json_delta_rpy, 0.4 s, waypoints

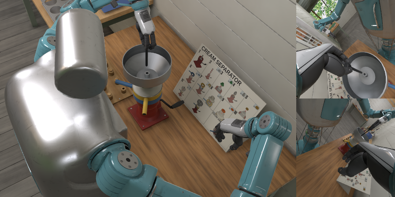R 422 -239 379, 0 -1 -100, -24 97 -1, 30, tips 15 24 124, 21 69 125, 5 70 125. L 386 229 451, 0 -2 -100, 2 100 -2, 15, tips 15 -30 124, 21 -60 125, 4 -61 126. Base. Camera -66 -584 1333, 30 53 -80, 86 -50 -1

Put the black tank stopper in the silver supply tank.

{"right": {"position": {"x": -0.1, "y": 0.0, "z": 0.0}, "grip": 0.32, "thumb": {"thumb_x": 0.1, "thumb_y": -0.2, "thumb_z": 0.0}, "index": {"index_x": 0.2, "index_y": 0.8, "index_z": 0.0}, "middle": {"middle_x": 0.0, "middle_y": 0.1, "middle_z": -0.6}}, "left": {"position": {"x": 0.3, "y": -0.3, "z": -7.0}, "rotation": {"roll": -0.1, "pitch": -0.1, "yaw": 0.0}, "grip": 0.01, "thumb": {"thumb_x": -0.6, "thumb_y": -3.9, "thumb_z": -1.0}, "index": {"index_x": -0.2, "index_y": 1.9, "index_z": -0.8}, "middle": {"middle_x": 0.2, "middle_y": 2.8, "middle_z": -1.0}}, "base": {"forward": 0.0, "left": 0.2, "turn_left": 0.0}}
